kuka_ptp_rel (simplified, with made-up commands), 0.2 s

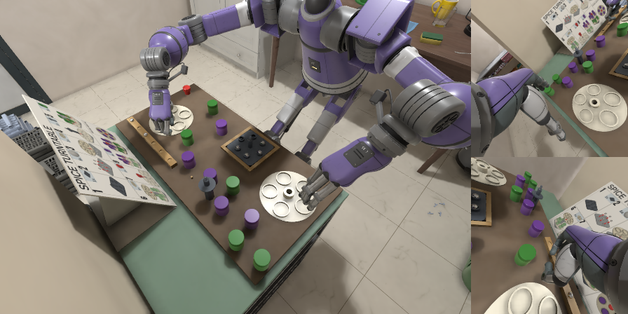R joints 105 43 -66 84 82 -63 -12, 626 -147 80, 0 0 -100, 67 74 0, 9, tips 18 29 106, 18 64 108, 6 43 74, -10 40 66. L joints 88 73 -28 102 85 -81 0, 525 363 202, 0 0 -100, -93 38 -1, 96, tips 15 12 123, 21 -106 124, 4 -106 125, -13 -107 122. Torso joints 309. Base. Camera 845 431 652, -41 -47 -79, -73 68 -3

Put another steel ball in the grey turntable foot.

R: PTP_REL {A1 0.61, A2 -1.60, A3 2.10, A4 -11.02, A5 4.69, A6 -1.80, A7 -11.64}
R: GRIP(9.1)
